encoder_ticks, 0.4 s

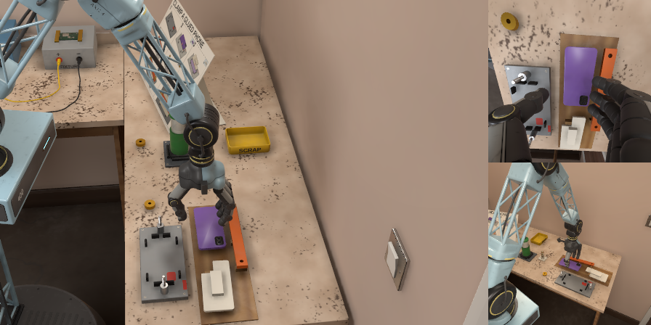R joints -3 29 0 122 0 29 -9, 601 33 940, 0 0 -100, 98 22 0, 76, tips 0 -51 176, 30 49 178, 0 49 178, -30 49 178. Torso joints 543. Camera 750 -1173 2114, -3 77 -64, 100 7 4
2010,2380,2049,3433,2048,2381,1941,76,0,-51,176,30,49,178,0,49,178,-30,49,178,543

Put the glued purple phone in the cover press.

1998,2391,2050,3415,2049,2385,1953,78,0,-52,176,30,49,178,0,49,178,-30,49,178,543
